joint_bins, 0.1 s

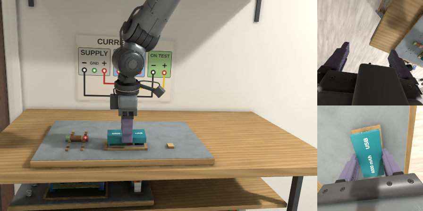R joints 1 71 -54 96 -31 -27 17, 260 -464 864, 11 -5 -99, -96 26 -12, 53. L joints 13 -5 -43 101 11 -115 33, 390 -34 1080, 0 0 -100, 0 -100 0, 94. Torso joints 648. Base. Camera -493 -211 1145, 88 -41 -24, -41 -91 6

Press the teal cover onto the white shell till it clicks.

134 126 125 124 122 131 129 115 128 128 128 128 128 128 128 255 129 128 128 128
